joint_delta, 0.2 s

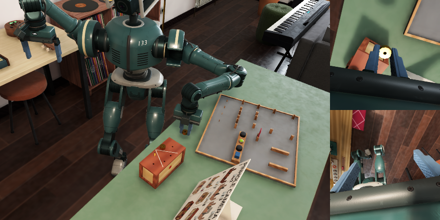R joints -18 139 42 92 -42 100 -148, 393 -276 394, 0 0 -100, 0 -100 0, 110. L joints 83 63 -75 108 -90 99 31, 431 302 131, -1 0 -100, 23 97 0, 22. Torso joints 333. Base. Camera 1289 248 976, -76 -4 -65, -11 99 7

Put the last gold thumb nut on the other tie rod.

R500500500499501501500500 L514399498417486509563478
